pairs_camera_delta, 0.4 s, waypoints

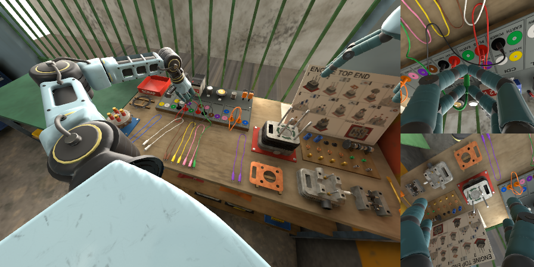R 355 -119 299, 0 59 81, -74 -55 40, 112, tips 19 -66 131, 19 66 131, -19 66 131, -19 -66 131. L -63 -177 689, 21 38 90, -74 -54 40, 0, tips 19 7 130, 19 -6 130, -19 -10 131, -19 9 131. Base. Head 43 54. Camera 1400, 0 -59 -81

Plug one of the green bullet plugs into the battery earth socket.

R: position x=+0 y=+0 z=+0 rotation rx=+0.1 ry=+0.0 rz=+0.0 | L: position x=+0 y=+0 z=+0 rotation rx=-0.2 ry=-0.3 rz=+0.2 thumb thumb_x=+0 thumb_y=-1 thumb_z=-1 index index_x=+0 index_y=+3 index_z=-1 middle middle_x=+0 middle_y=+6 middle_z=-2 ring ring_x=+0 ring_y=-6 ring_z=-2 | base forward=+0 left=+0 turn_left=+0.0 | head pan=-0.3 tilt=-0.2
